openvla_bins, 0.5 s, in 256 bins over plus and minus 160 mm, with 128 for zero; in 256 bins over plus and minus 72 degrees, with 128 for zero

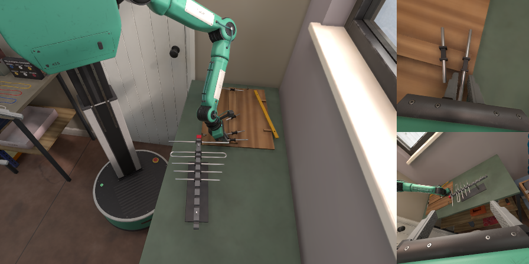R -477 16 560, 87 21 45, -8 95 -29, 110. L 141 37 1123, 49 56 66, 2 76 -66, 20. Base. Camera 908, 1 -65 -76

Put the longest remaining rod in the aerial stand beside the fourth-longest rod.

128 128 128 128 128 128 255 128 128 128 128 128 128 0 128 128 128
